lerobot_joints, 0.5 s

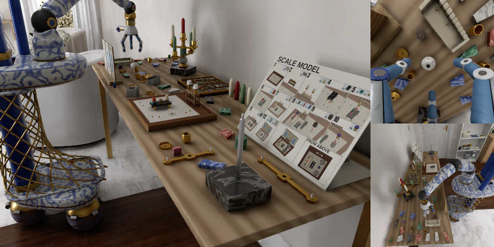R joints -37 54 -5 67 6 59 13, 550 322 889, -2 3 -100, 95 32 -1, 96, tips 0 -56 147, 49 28 147, -49 28 147. Torso joints 538. Base. Camera 88 -1626 1231, 36 84 -40, 92 -40 0
{"j1.pos": -36.9, "j2.pos": 53.6, "j3.pos": -4.7, "j4.pos": 67.1, "j5.pos": 5.7, "j6.pos": 59.4, "j7.pos": 12.6, "grip.pos": 67, "thumb_x.pos": 0.0, "thumb_y.pos": -56.0, "thumb_z.pos": 146.8, "index_x.pos": 48.6, "index_y.pos": 27.7, "index_z.pos": 147.0, "middle_x.pos": -48.5, "middle_y.pos": 27.7, "middle_z.pos": 146.8, "t1.pos": 537.9, "forward.pos": 0.0, "left.pos": 0.0, "turn_left.pos": 0.0}

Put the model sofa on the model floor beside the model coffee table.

{"j1.pos": -40.8, "j2.pos": 55.8, "j3.pos": -4.1, "j4.pos": 66.5, "j5.pos": 4.3, "j6.pos": 57.9, "j7.pos": 13.2, "grip.pos": 68, "thumb_x.pos": 0.0, "thumb_y.pos": -56.2, "thumb_z.pos": 146.8, "index_x.pos": 48.9, "index_y.pos": 27.8, "index_z.pos": 147.0, "middle_x.pos": -48.8, "middle_y.pos": 27.8, "middle_z.pos": 146.8, "t1.pos": 537.9, "forward.pos": 0.0, "left.pos": -0.5, "turn_left.pos": 0.0}
